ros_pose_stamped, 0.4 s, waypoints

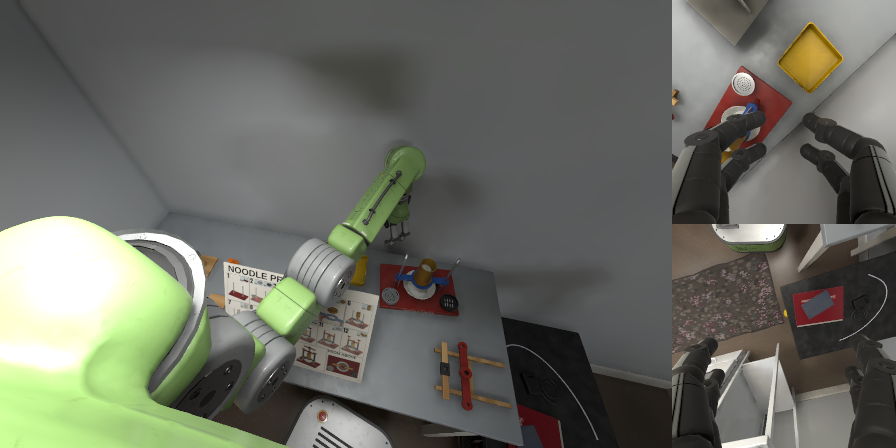R 206 -561 262, 0 0 -100, 100 1 0, 126, tips 18 -74 147, 18 74 147, -18 74 147, -18 -74 147. L 594 124 253, 0 0 -100, 55 83 0, 36, tips 18 26 147, 18 -26 147, -18 -26 146, -18 26 147. Base. Head 28 50. Camera 101 34 868, 56 30 -77, 47 -88 0
right_pose: {position: {x: 0.2060, y: -0.5613, z: 0.2618}, orientation: {x: -0.704, y: -0.710, z: 0.001, w: 0.000}}
right_gripper: {position: 0.1261}
right_thumb: {thumb_x: 0.0184, thumb_y: -0.0738, thumb_z: 0.1467}
right_index: {index_x: 0.0184, index_y: 0.0737, index_z: 0.1467}
right_middle: {middle_x: -0.0184, middle_y: 0.0737, middle_z: 0.1467}
right_ring: {ring_x: -0.0184, ring_y: -0.0737, ring_z: 0.1467}
left_pose: {position: {x: 0.5941, y: 0.1237, z: 0.2534}, orientation: {x: -0.289, y: -0.957, z: -0.001, w: 0.000}}
left_gripper: {position: 0.0357}
left_thumb: {thumb_x: 0.0181, thumb_y: 0.0257, thumb_z: 0.1467}
left_index: {index_x: 0.0184, index_y: -0.0260, index_z: 0.1468}
left_middle: {middle_x: -0.0184, middle_y: -0.0261, middle_z: 0.1463}
left_ring: {ring_x: -0.0184, ring_y: 0.0258, ring_z: 0.1465}
base: {forward: 0.0000, left: 0.0000, turn_left: 0.000}
head: {pan: 0.488, tilt: 0.875}

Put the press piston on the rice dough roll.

right_pose: {position: {x: 0.2065, y: -0.5630, z: 0.2608}, orientation: {x: -0.703, y: -0.711, z: 0.003, w: 0.000}}
right_middle: {middle_x: -0.0184, middle_y: 0.0736, middle_z: 0.1467}
right_ring: {ring_x: -0.0184, ring_y: -0.0736, ring_z: 0.1467}
left_pose: {position: {x: 0.5945, y: 0.1214, z: 0.2527}, orientation: {x: -0.289, y: -0.957, z: -0.001, w: 0.000}}
left_gripper: {position: 0.0360}
left_thumb: {thumb_x: 0.0179, thumb_y: 0.0264, thumb_z: 0.1469}
left_index: {index_x: 0.0184, index_y: -0.0253, index_z: 0.1462}
left_middle: {middle_x: -0.0184, middle_y: -0.0268, middle_z: 0.1462}
left_ring: {ring_x: -0.0184, ring_y: 0.0266, ring_z: 0.1467}
base: {forward: -0.0024, left: 0.0072, turn_left: 0.010}
head: {pan: 0.486, tilt: 0.875}
